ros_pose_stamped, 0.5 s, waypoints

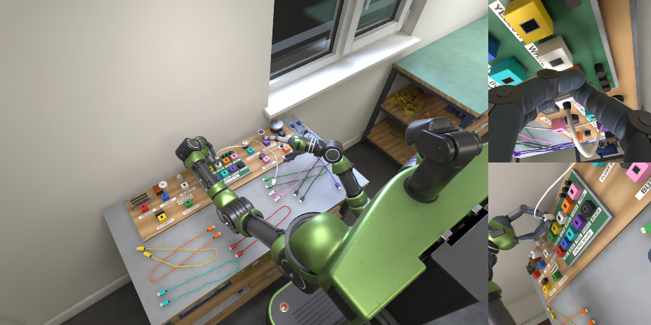R 562 -70 1024, 69 37 -62, -44 -46 -77, 126, tips 0 -75 145, 12 74 146, -12 74 146. L 768 126 890, -8 -44 -89, 88 -45 15, 0, tips 0 9 145, 12 3 142, -12 -16 147. Base. Camera -44 486 1995, 51 -33 -79, -56 -83 -2
right_pose: {position: {x: 0.5624, y: -0.0698, z: 1.0244}, orientation: {x: -0.815, y: 0.381, z: -0.259, w: 0.351}}
right_gripper: {position: 0.1261}
right_thumb: {thumb_x: 0.0000, thumb_y: -0.0753, thumb_z: 0.1453}
right_index: {index_x: 0.0115, index_y: 0.0738, index_z: 0.1464}
right_middle: {middle_x: -0.0115, middle_y: 0.0741, middle_z: 0.1464}
left_pose: {position: {x: 0.7684, y: 0.1260, z: 0.8900}, orientation: {x: 0.839, y: 0.492, z: -0.150, w: 0.175}}
left_gripper: {position: 0.0000}
left_thumb: {thumb_x: 0.0000, thumb_y: 0.0086, thumb_z: 0.1450}
left_index: {index_x: 0.0115, index_y: 0.0028, index_z: 0.1418}
left_middle: {middle_x: -0.0115, middle_y: -0.0160, middle_z: 0.1472}
base: {forward: 0.0000, left: 0.0000, turn_left: 0.000}

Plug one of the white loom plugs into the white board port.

right_pose: {position: {x: 0.5625, y: -0.0699, z: 1.0243}, orientation: {x: -0.815, y: 0.381, z: -0.259, w: 0.351}}
right_thumb: {thumb_x: 0.0000, thumb_y: -0.0751, thumb_z: 0.1451}
right_index: {index_x: 0.0115, index_y: 0.0738, index_z: 0.1465}
right_middle: {middle_x: -0.0115, middle_y: 0.0736, middle_z: 0.1466}
left_pose: {position: {x: 0.7644, y: 0.1291, z: 0.8753}, orientation: {x: 0.836, y: 0.502, z: -0.128, w: 0.182}}
left_thumb: {thumb_x: 0.0000, thumb_y: -0.0024, thumb_z: 0.1403}
left_index: {index_x: 0.0115, index_y: 0.0052, index_z: 0.1406}
left_middle: {middle_x: -0.0115, middle_y: 0.0083, middle_z: 0.1353}
base: {forward: 0.0000, left: 0.0002, turn_left: 0.000}
